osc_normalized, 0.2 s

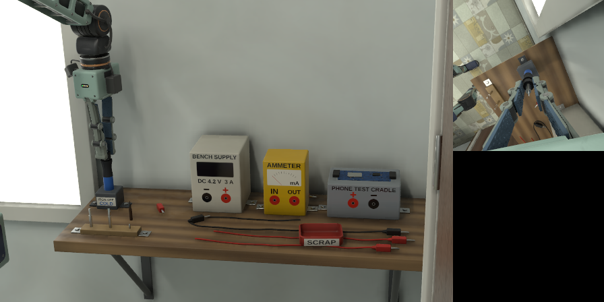R 673 18 139, 1 -1 -100, 99 -12 1, 20. Base. Camera -754 -712 664, 90 28 -33, 29 -96 -4

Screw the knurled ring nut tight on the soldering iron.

[0.000, 0.000, 0.000, 0.014, -0.010, -0.619, 0.82, 0.000, 0.000, 0.000]
